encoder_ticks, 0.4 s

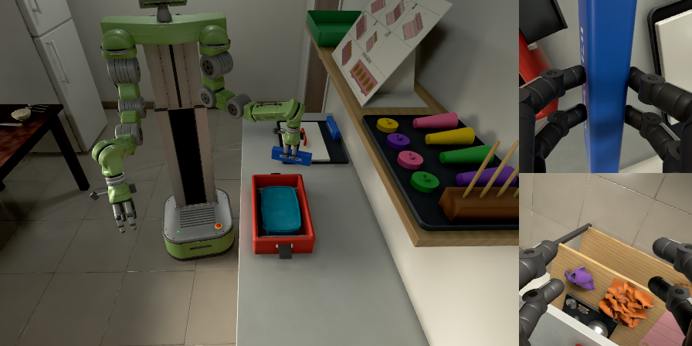R joints 2 13 52 53 145 118 -51, 666 -195 951, 37 6 -93, -91 -17 -38, 76, tips 18 -46 147, 18 46 146, -18 46 146, -18 -46 146. L joints 40 -15 92 35 54 -155 -8, 360 498 943, -19 10 -98, -86 47 21, 27, tips 18 21 146, 18 -22 147, -18 -22 146, -18 21 146. Torso joints 691. Base. Camera 1472 103 1796, -75 16 -64, 20 98 1
2068,2190,2645,2648,3693,3392,1473,76,18,-46,147,18,46,146,-18,46,146,-18,-46,146,2507,1875,3094,2445,2661,281,1959,27,18,21,146,18,-22,147,-18,-22,146,-18,21,146,691,0,0,2048

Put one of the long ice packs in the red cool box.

2068,2189,2645,2650,3693,3393,1472,77,18,-46,146,18,47,147,-18,47,147,-18,-47,147,2376,2002,3108,2231,2690,287,2276,12,18,5,140,18,3,137,-18,2,136,-18,-3,137,692,0,0,2048
